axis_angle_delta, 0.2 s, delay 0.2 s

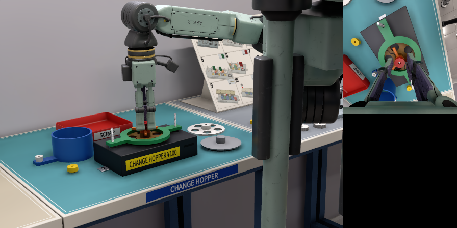R 549 237 98, 0 0 -100, -99 16 0, 33. Base. Camera -683 594 479, 91 -31 -28, -34 -94 -3

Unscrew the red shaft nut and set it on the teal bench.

position: 0.0 0.0 0.0; rotation: 0.00 0.00 -1.00 25.1; gripper: 3.2
base: 0.0 0.0 0.0
